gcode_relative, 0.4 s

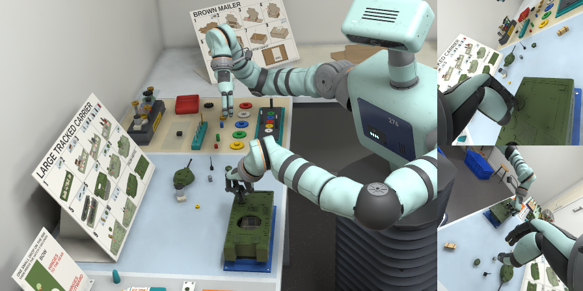R 391 -350 202, 0 0 -100, 53 85 0, 26, tips 12 20 104, 18 59 105, 4 59 106. L 506 -118 83, 1 -1 -100, -32 95 -2, 0, tips 18 -37 68, 15 -38 104, 5 -37 62. Base. Camera 1035 864 919, -38 -77 -52, -87 49 -9

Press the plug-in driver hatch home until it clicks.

T1 G91 G1 X0.0 Y0.0 Z0.0 A0.0 B0.0 C0.0 S26.3
T2 G91 G1 X0.8 Y-0.6 Z10.7
T2 M100 (index) 0.0 -2.6 0.4
